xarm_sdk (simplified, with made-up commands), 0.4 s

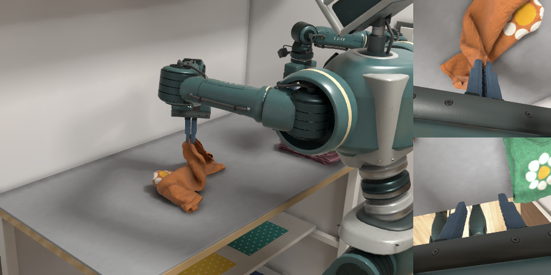R 375 -241 1010, 0 1 -100, 1 -100 -1, 51. L 530 71 920, 0 0 -100, 79 61 0, 3. Base. Camera -539 1206 1545, 62 -70 -37, -74 -67 4
right.set_servo_cartesian([374.5, -240.5, 1009.5, -179.6, 0.1, 0.6])
right.set_gripper_position(392)
left.set_servo_cartesian([529.5, 71.3, 920.2, -179.9, 0.1, 127.8])
left.set_gripper_position(25)
base.move(0.0, 0.0, 0.0)

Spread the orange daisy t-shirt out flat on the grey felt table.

right.set_servo_cartesian([374.7, -240.3, 1009.9, -179.6, 0.1, 0.6])
left.set_servo_cartesian([542.5, 102.0, 944.8, -180.0, 0.1, 116.2])
left.set_gripper_position(19)
base.move(0.0, 0.2, 0.0)
